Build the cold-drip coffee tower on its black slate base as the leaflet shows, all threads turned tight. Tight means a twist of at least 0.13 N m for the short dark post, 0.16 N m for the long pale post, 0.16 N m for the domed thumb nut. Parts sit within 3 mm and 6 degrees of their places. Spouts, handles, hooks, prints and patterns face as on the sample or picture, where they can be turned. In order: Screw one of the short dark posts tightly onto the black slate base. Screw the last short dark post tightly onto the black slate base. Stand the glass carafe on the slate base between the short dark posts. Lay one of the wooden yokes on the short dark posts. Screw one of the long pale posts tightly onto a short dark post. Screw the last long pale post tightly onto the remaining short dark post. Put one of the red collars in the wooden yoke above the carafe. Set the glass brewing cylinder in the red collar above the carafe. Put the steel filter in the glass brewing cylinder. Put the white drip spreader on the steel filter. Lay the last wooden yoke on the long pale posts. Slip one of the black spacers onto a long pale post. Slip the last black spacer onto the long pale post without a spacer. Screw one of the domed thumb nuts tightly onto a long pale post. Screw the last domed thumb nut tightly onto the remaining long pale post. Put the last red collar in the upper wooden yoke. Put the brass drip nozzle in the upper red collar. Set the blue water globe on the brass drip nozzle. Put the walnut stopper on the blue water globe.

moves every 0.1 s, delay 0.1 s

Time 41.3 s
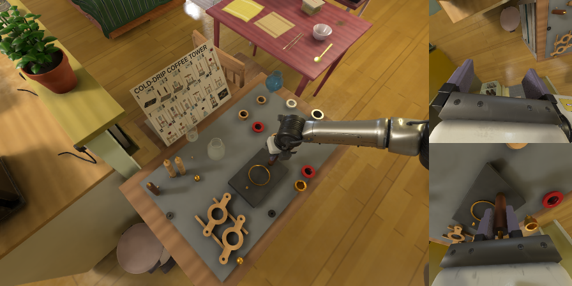C563 R559677329500600500600500503023e619586296 L371565245500600500597500526094e370529164 E485563

R500501500500554500500e501504498
R499501500500553500500
R499501500500553500500
R499501500500553500500
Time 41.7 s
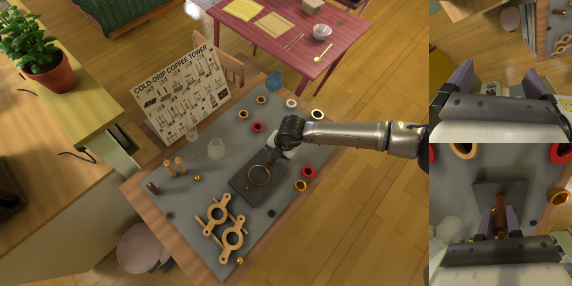C563 R559677329500600500572500431023e619588295 L371565245500600500597500526094e370529164 E485563

R499501500500554500500
R499501500500554500500
R499501500500553500500e500505498
R499501500500553500500
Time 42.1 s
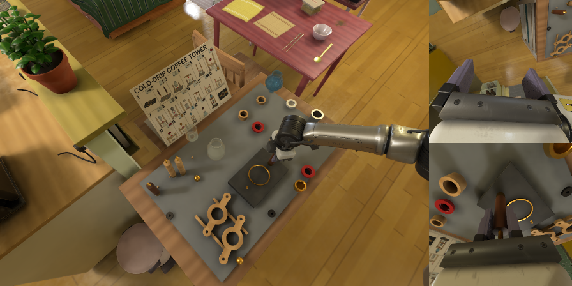C563 R559677329500600500502500400023e620591293 L371565245500600500597500526094e370529164 E485563

R499501501500553500500
R499501501500554500500
R499501501500554500500
R499501501500553500500
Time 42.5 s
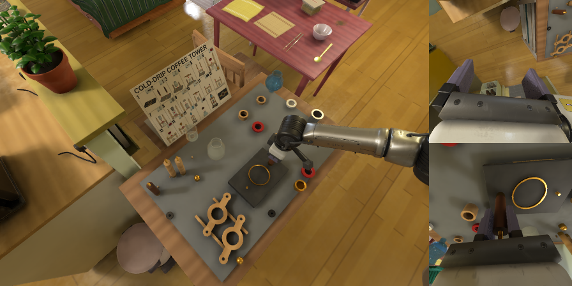C563 R559677329500600500430500428023e621594291 L371565245500600500597500526094e370529164 E485563

R499501501500553500500e500505498
R499501501500554500500
R499501501500554500500
R499501501500553500500
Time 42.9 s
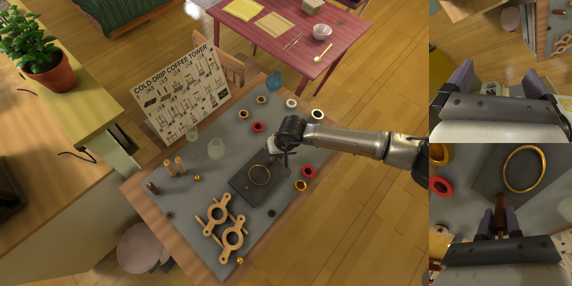C563 R559677329500600500400500499023e622596290 L371565245500600500597500526094e370529164 E485563

R500501501500553500500
R500501501500553500500e500505497
R500501501500554500500
R500501501500554500500
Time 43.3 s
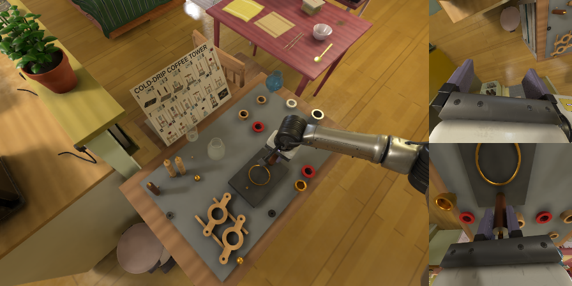C563 R559677329500600500428500570023e622599288 L371565245500600500597500526094e370529164 E485563

R500501501500553500500
R500501501500553500500
R500501501500550500500
R501501501500532500500e500502499
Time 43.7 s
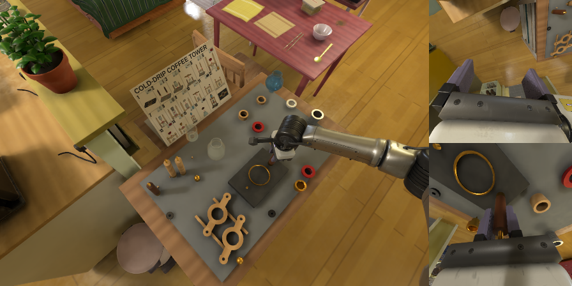C563 R559677329500600500499500600023e622603286 L371565245500600500597500526094e370529164 E485563

R501501500500512500500
hold
R500500500500500500490
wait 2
R500500500500500500500
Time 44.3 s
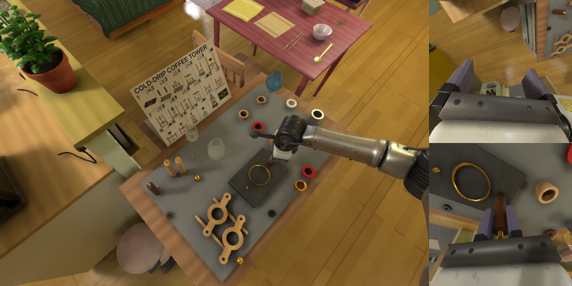C563 R559677329500600500518500598023e622603285 L371565245500600500597500526094e370529164 E485563

R501500500500501500500
R501500500500503500500
R500500500500503500500
hold
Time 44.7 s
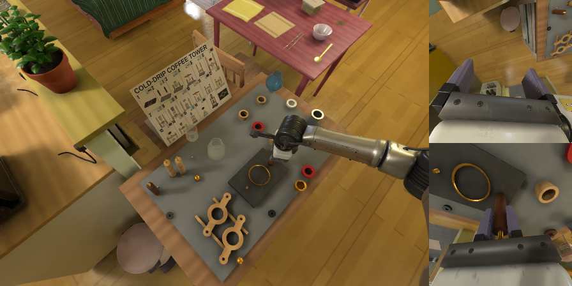C563 R559677329500600500520500598023e622603285 L371565245500600500597500526094e370529164 E485563

hold
R500501500500500500510
R500501500500500500506
hold
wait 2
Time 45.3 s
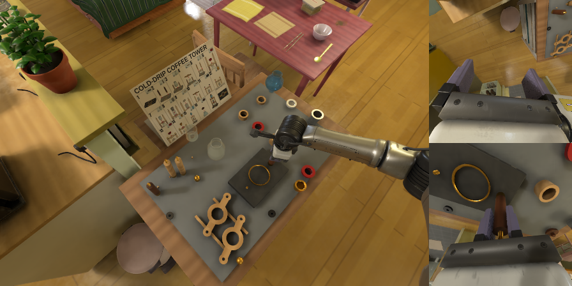C563 R559677329500600500521500598024e622603285 L371565245500600500597500526094e370529164 E485563

hold
R500500501500489500500
R500500500500468500500
R500499500500452500500
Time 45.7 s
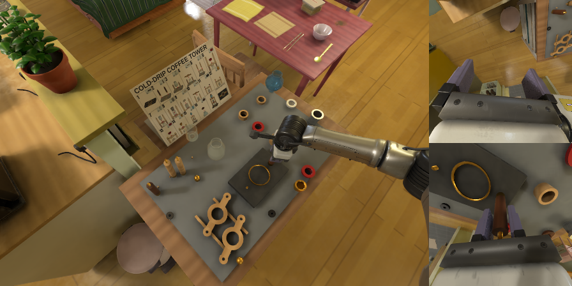C563 R559677329500600500509500600029e622603285 L371565245500600500597500526094e370529164 E485563

R500500500500447500500
R500500500500447500500
R500500500500447500500e499491506
R500500500500458500500
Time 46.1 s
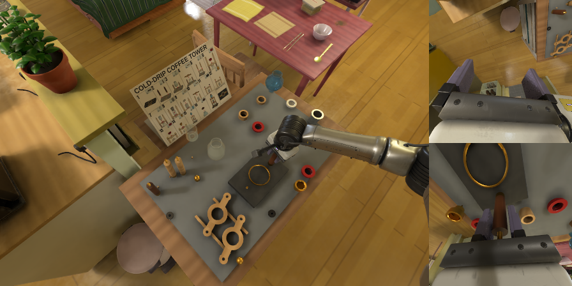C563 R559677329500600500437500578029e622601287 L371565245500600500597500526094e370529164 E485563

R500499501500479500500
R500500499
hold
R500500500500500500488
hold
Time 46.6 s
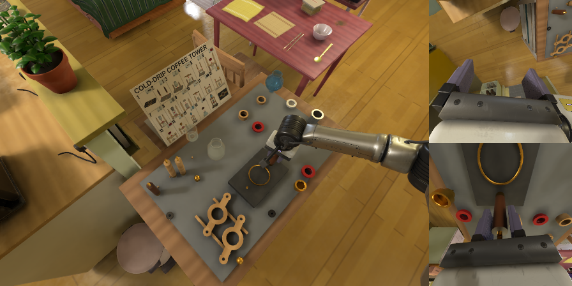C563 R559677329500600500418500557029e622599288 L371565245500600500597500526094e370529164 E485563

hold
hold
hold
hold
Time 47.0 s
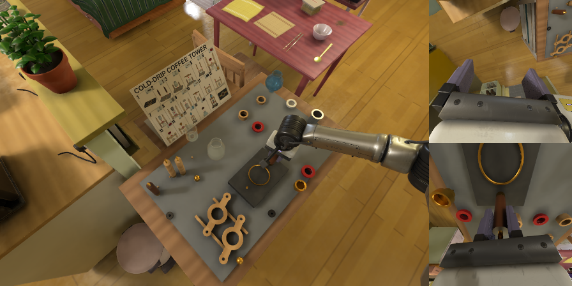C563 R559677329500600500417500556023e622599288 L371565245500600500597500526094e370529164 E485563

R499500500500513500500
R499500500500535500500
R499500500500550500500
R499500500500555500500
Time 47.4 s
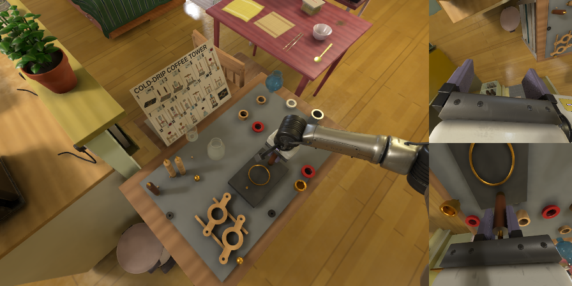C563 R559677329500600500440500580023e622600288 L371565245500600500597500526094e370529164 E485563

R499500500500556500500e500506496
R499500500500556500500
R499500500500544500500
R499500500500522500500
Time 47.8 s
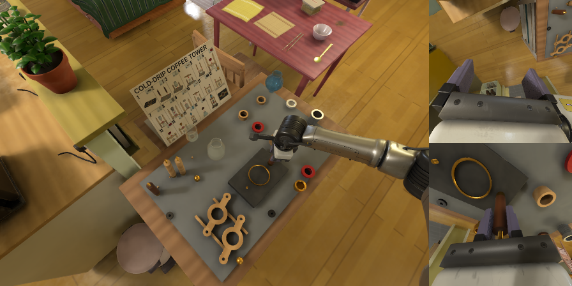C563 R559677329500600500516500599023e622603286 L371565245500600500597500526094e370529164 E485563

hold
hold
R499500500500500500490
hold
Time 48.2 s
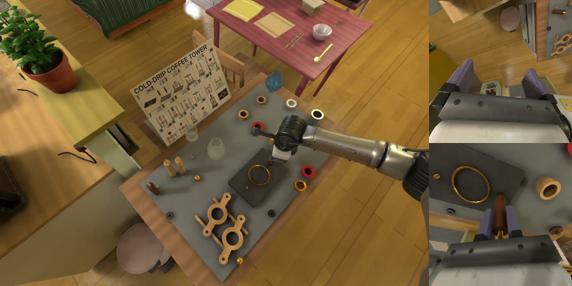C563 R559677329500600500527500596023e622604285 L371565245500600500597500526094e370529164 E485563

hold
R499500500500501500500
R499500500500502500500
R499500500500502500500
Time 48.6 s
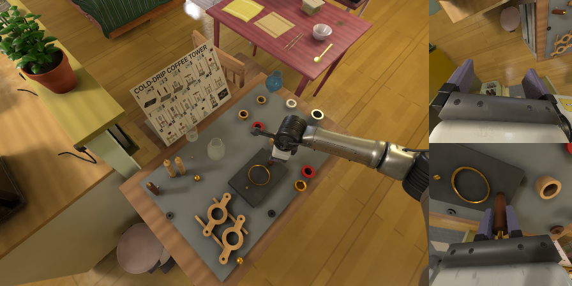C563 R559677329500600500529500596023e622604285 L371565245500600500597500526094e370529164 E485563

R499500500500502500500
hold
hold
R499500500500499500510
R500501500500499500506
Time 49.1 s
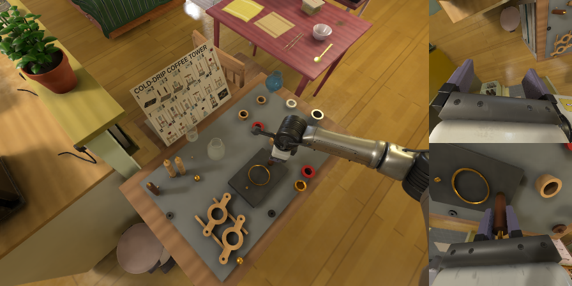C563 R559677329500600500532500595023e622604285 L371565245500600500597500526094e370529164 E485563

hold
hold
R500500500500497500500
R500500500500482500500
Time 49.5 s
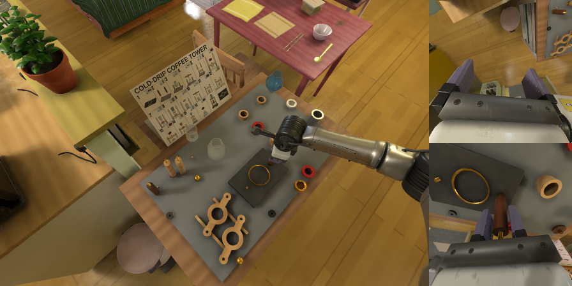C563 R559677329500600500531500595029e622604285 L371565245500600500597500526094e370529164 E485563

R500500500500466500500
R501500500500458500500
R500499501500457500500e500491506
R500500501500457500500
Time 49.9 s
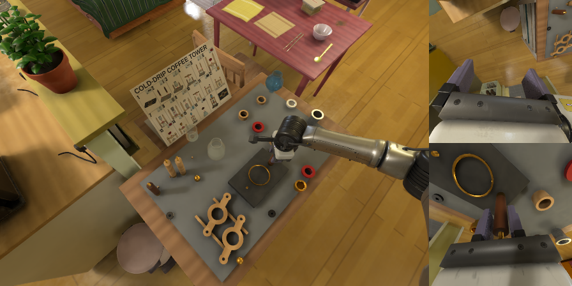C563 R559677329500600500490500600029e622603286 L371565245500600500597500526094e370529164 E485563

R500500500500457500500
R500500499500456500500
R500499500500459500500
R500500500500474500500
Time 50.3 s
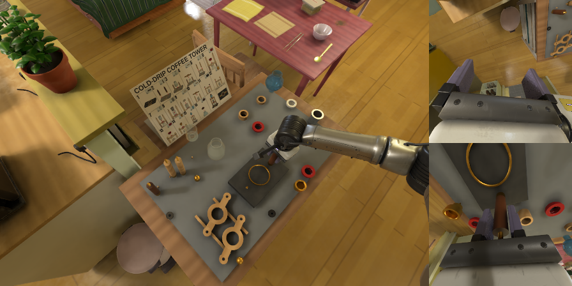C563 R559677329500600500432500574029e622600288 L371565245500600500597500526094e370529164 E485563

hold
hold
R500500500500500500488
hold
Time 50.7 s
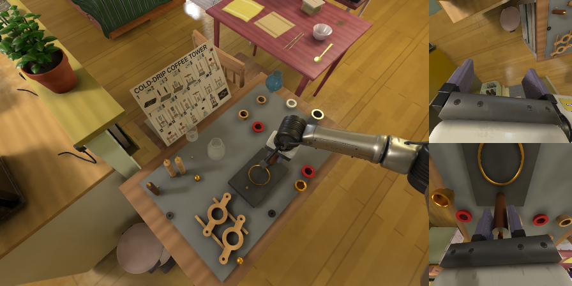C563 R559677329500600500417500556029e622599288 L371565245500600500597500526094e370529164 E485563

hold
hold
R500500500500504500500
R500500500500524500500
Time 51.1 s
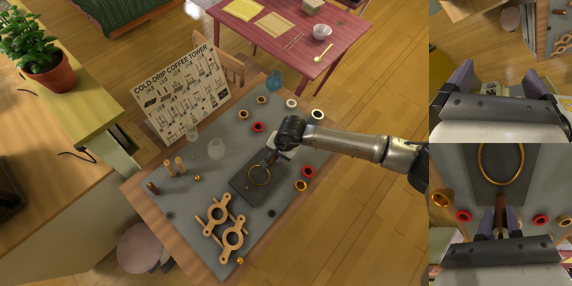C563 R559677329500600500417500556023e622599288 L371565245500600500597500526094e370529164 E485563

R500500500500544500500e500503498
R500500500500554500500
R500500500500555500500
R500500500500556500500
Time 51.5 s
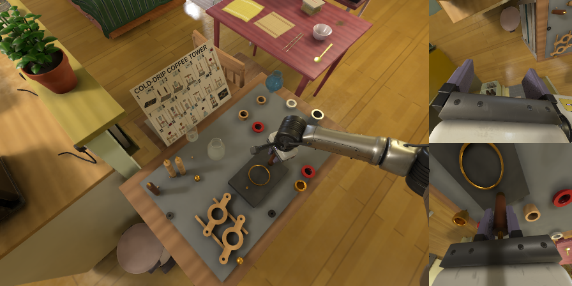C563 R559677329500600500467500594023e622601287 L371565245500600500597500526094e370529164 E485563

R500500500500552500500
R500500500500533500500
R500500500500513500500
hold
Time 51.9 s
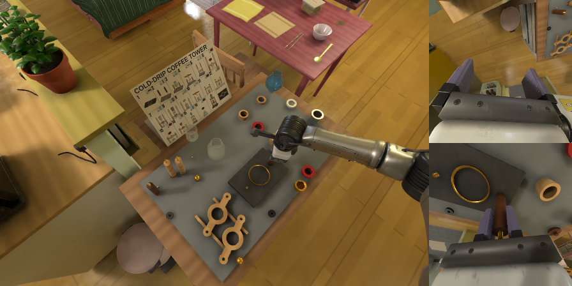C563 R559677329500600500526500597023e622604285 L371565245500600500597500526094e370529164 E485563

R500500500500500500490
hold
hold
R500500500500500500500
R500500500500502500500
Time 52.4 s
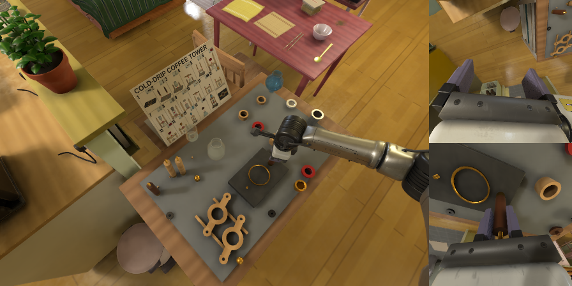C563 R559677329500600500527500596023e622604285 L371565245500600500597500526094e370529164 E485563

R500500500500503500500
R500500500500503500500
hold
hold
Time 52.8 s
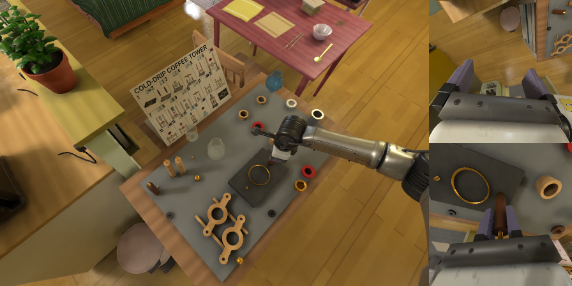C563 R559677329500600500530500595023e622605285 L371565245500600500597500526094e370529164 E485563

R500500500500500500510
R500501500500497500506
R500501500500482500500e499495504
R500500500500466500500
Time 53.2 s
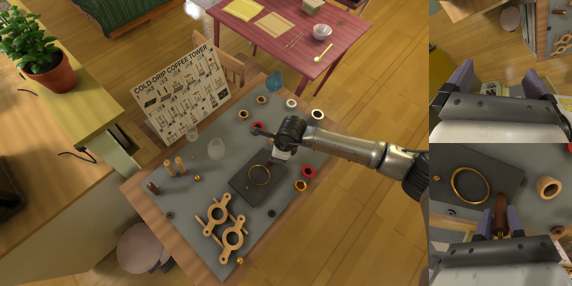C563 R559678329500600500526500597033e622605285 L371565245500600500597500526094e370529164 E485563

R501499501500459500500
R500500500500458500500
R500500500500457500500
R500500500500457500500
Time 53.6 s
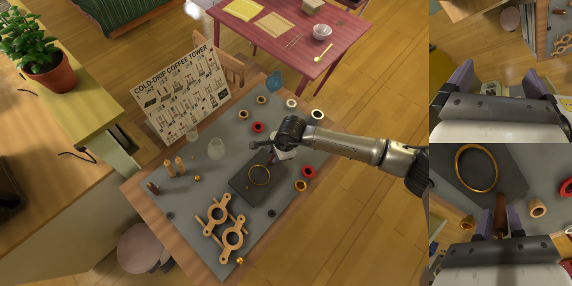C563 R559678329500600500467500594029e622602286 L371565245500600500597500526094e370529164 E485563

R500500500500457500500
R500500500500460500500e499492505
R500500500500475500500
R500500500500491500500
